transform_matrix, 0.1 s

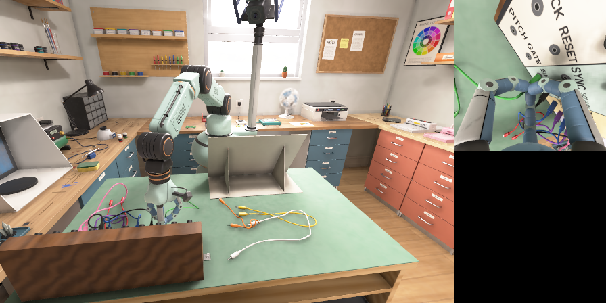R 611 -231 894, 4 0 -100, 50 -87 2, 0, tips 0 -10 133, 3 2 130, -9 5 134. Base. Camera 1138 -111 1339, -92 13 -38, 13 99 1
matrix: 0.865 0.500 0.038 0.611 0.500 -0.866 -0.003 -0.231 0.032 0.021 -0.999 0.894; gripper: 0.000; thumb: 0.000 -0.010 0.133; index: 0.003 0.002 0.130; middle: -0.009 0.005 0.134
base: 0.000 0.000 0.000

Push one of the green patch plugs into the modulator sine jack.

matrix: 0.865 0.501 0.038 0.615 0.502 -0.865 -0.002 -0.231 0.032 0.021 -0.999 0.889; gripper: 0.014; thumb: 0.000 0.010 0.117; index: -0.016 -0.009 0.109; middle: 0.016 -0.009 0.108
